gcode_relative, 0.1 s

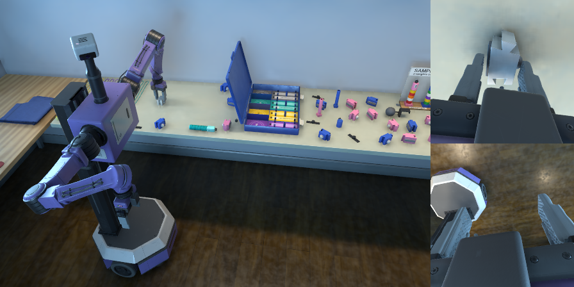R 350 -482 250, 0 0 -100, 0 -100 0, 94. L 78 622 45, 0 0 -100, 98 -20 -1, 49. Base. Camera 876 -1230 1298, -18 74 -65, 98 19 -5

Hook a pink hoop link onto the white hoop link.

T2 G91 G1 X-6.1 Y3.3 Z13.2 A0.0 B0.0 C-2.0 S49.4
